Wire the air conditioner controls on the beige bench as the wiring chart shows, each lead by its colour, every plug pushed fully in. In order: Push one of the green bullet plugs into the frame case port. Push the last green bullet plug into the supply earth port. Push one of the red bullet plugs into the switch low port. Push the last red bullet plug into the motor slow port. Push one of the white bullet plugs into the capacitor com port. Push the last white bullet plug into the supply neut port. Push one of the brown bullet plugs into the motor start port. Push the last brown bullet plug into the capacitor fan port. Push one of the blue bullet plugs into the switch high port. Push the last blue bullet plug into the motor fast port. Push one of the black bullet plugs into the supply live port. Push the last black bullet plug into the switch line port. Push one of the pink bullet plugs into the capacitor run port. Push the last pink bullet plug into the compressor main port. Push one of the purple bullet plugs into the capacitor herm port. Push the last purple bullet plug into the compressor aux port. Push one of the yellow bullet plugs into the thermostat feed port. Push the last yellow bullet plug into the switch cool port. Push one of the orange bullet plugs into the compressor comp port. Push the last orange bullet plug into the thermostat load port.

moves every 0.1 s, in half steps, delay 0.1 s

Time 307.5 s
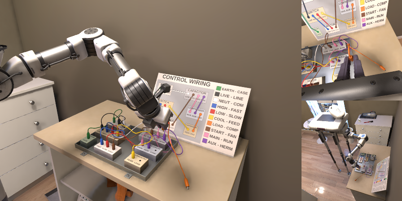C523 R510599414535577553584499446011e444527457

R494516513
hold
hold
hold
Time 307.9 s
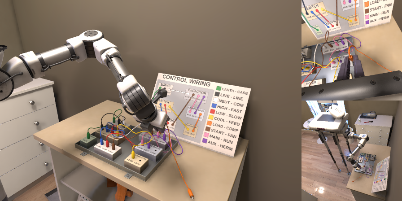C523 R509601416535577553584499446011e443528458

hold
R491516522
R481534544
R477548549
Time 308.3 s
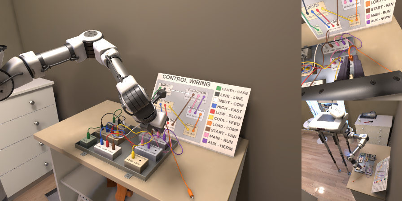C523 R507604420535577553584499446011e441530461

R483550539e484518524
R490554518e497518509
R497552503
R501542496
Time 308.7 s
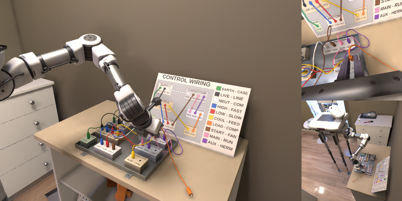C523 R505614425535577553584499446011e439533464

R501530496
R501516498
hold
hold
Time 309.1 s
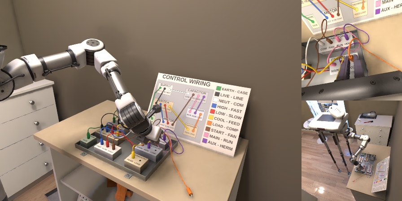C523 R505619425535577553585499447011e441537463

hold
hold
hold
hold
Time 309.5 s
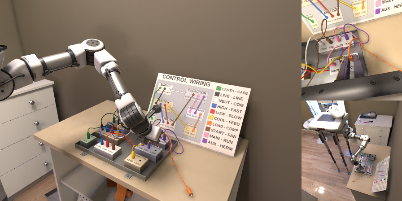C523 R505619425535577553585499447011e441538464

hold
hold
hold
R500508500
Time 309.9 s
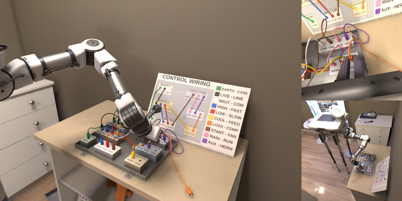C523 R505619425535577553584499447011e441537464

R500516500
R500522500
R500524500
R500522500e506506494
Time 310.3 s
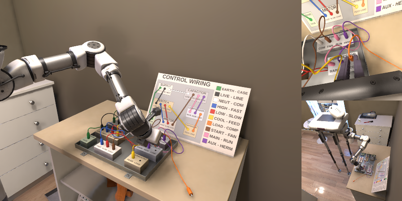C523 R505623425535577553585499447011e441540463

R500518500e503502497
R500518500
R500520500
R501524498
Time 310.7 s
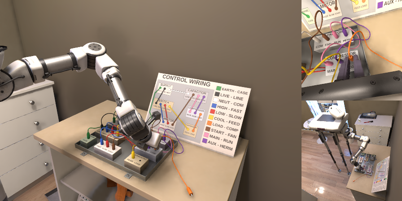C523 R505626425535577554585499447011e442542462

R501528498
R500526500
hold
hold
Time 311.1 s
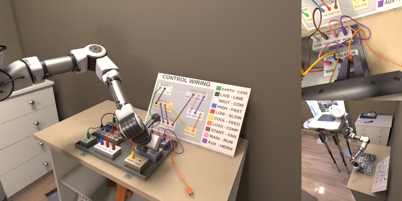C523 R505628425535576554585499447011e443543462

hold
hold
hold
hold
